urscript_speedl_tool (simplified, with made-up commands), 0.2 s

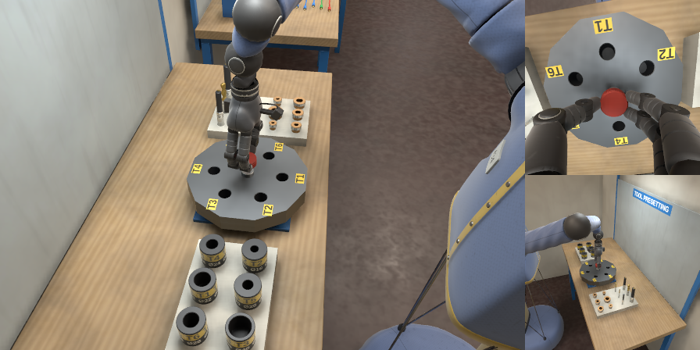R -39 676 768, 0 100 0, -34 0 -94, 37, tips 0 -30 176, 15 30 178, -15 30 178. Base. Camera 805, 0 70 72, 100 0 0

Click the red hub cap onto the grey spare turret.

speedl(in_tool([0.002, 0.003, 0.047, -0.04, 0.02, 0.00]), a=5)
rq_move(218)
set_thumb([0.000, 0.000, 0.000])
set_index([0.000, 0.000, 0.000])
set_middle([0.000, 0.000, 0.000])
set_base([0.000, 0.000, 0.00])
